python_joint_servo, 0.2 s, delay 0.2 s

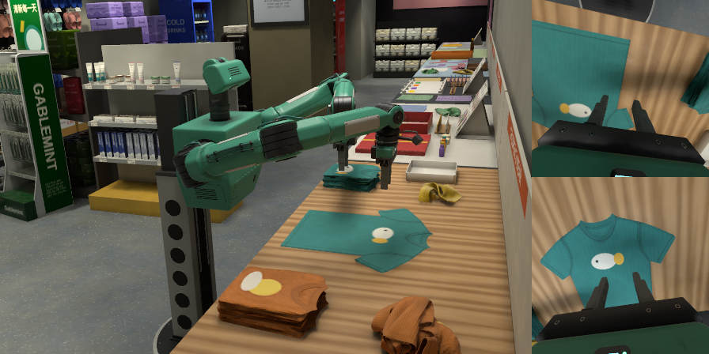R joints 112 24 -101 80 -70 92 -126, 653 -104 203, -1 0 -100, 0 -100 0, 45. L joints 117 35 -99 116 -68 87 -102, 471 107 187, 0 0 -100, 0 100 0, 45. Torso joints 502. Base. Camera 891 -1685 727, -35 89 -30, 93 36 -5
right.servo_j([1.951, 0.416, -1.766, 1.394, -1.221, 1.602, -2.192])
right.gripper.move(0.045)
left.servo_j([2.035, 0.614, -1.727, 2.024, -1.185, 1.519, -1.772])
left.gripper.move(0.045)
torso.move(0.502)
base.move(0.000, 0.000, 0.000)

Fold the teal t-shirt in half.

right.servo_j([1.857, 0.228, -1.776, 1.178, -1.260, 1.553, -2.223])
left.servo_j([1.988, 0.532, -1.745, 2.139, -1.244, 1.421, -1.590])
